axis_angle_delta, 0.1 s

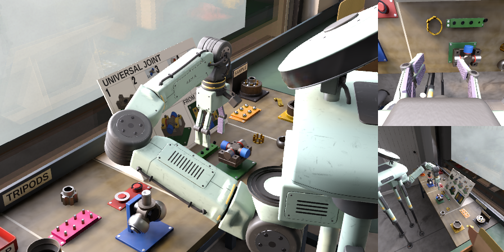R 424 -394 150, 0 -1 -100, -45 -89 1, 74. Base. Camera 236 847 876, 17 -86 -49, -98 -20 0

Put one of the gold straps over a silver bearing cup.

position: 3.7 4.4 0.0; rotation: 0.35 0.07 -0.94 1.5
base: 0.0 0.0 0.0
